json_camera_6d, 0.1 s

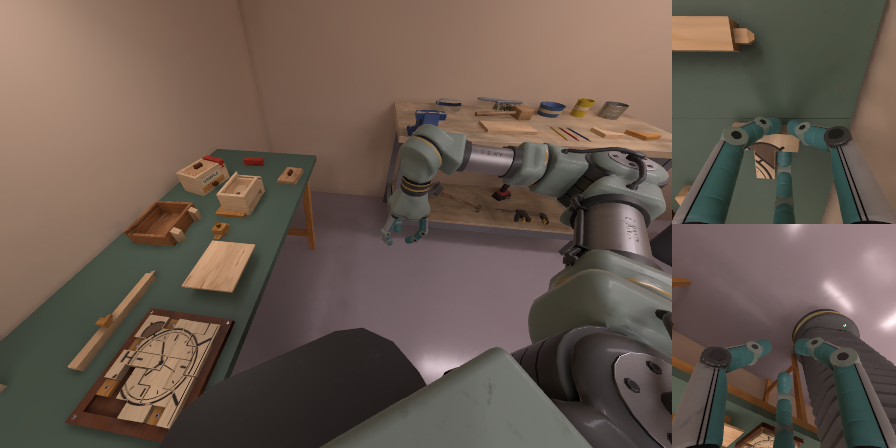R 170 30 593, 0 72 70, 2 70 -72, 39, tips 0 -25 146, 20 11 147, -30 17 147. L -778 394 428, 0 72 70, -93 26 -27, 22, tips 0 13 146, 12 -5 147, -28 -15 148. Base. Camera 606, 0 -72 -70
{"right": {"position": [0.170, 0.030, 0.593], "rotation": [1.000, -0.013, 0.016, 0.020, 0.699, -0.715], "gripper": 0.039, "thumb": [0.000, -0.025, 0.146], "index": [0.020, 0.011, 0.147], "middle": [-0.030, 0.017, 0.147]}, "left": {"position": [-0.778, 0.394, 0.428], "rotation": [0.378, 0.645, -0.665, -0.926, 0.263, -0.271], "gripper": 0.022, "thumb": [0.000, 0.013, 0.146], "index": [0.012, -0.005, 0.147], "middle": [-0.028, -0.015, 0.148]}, "base": [0.000, 0.000, 0.000]}

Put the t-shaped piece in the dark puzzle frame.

{"right": {"position": [0.169, 0.030, 0.593], "rotation": [1.000, -0.013, 0.016, 0.020, 0.699, -0.715], "gripper": 0.038, "thumb": [0.000, -0.025, 0.146], "index": [0.019, 0.012, 0.148], "middle": [-0.030, 0.018, 0.147]}, "left": {"position": [-0.771, 0.364, 0.400], "rotation": [0.379, 0.644, -0.665, -0.926, 0.263, -0.272], "gripper": 0.007, "thumb": [0.000, 0.010, 0.145], "index": [0.004, -0.005, 0.144], "middle": [-0.017, -0.009, 0.145]}, "base": [0.000, 0.000, 0.000]}
